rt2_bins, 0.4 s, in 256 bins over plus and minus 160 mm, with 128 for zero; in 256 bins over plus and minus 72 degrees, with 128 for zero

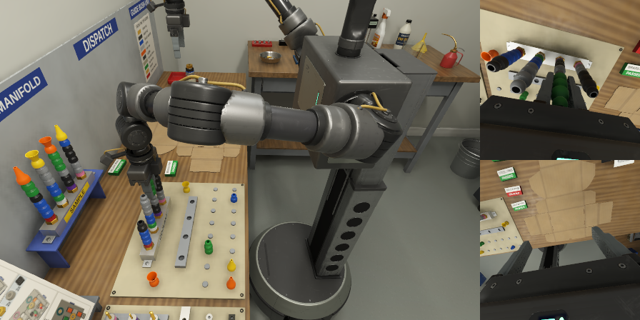R 557 -288 395, 0 0 -100, 0 -100 0, 110. L 607 191 150, 0 0 -100, -5 -100 0, 24. Base. Camera 379 734 726, -4 -76 -65, -100 4 2

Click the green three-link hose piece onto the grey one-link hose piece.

0 128 128 128 128 128 128 0 129 128 119 128 128 128 222 128 128 128
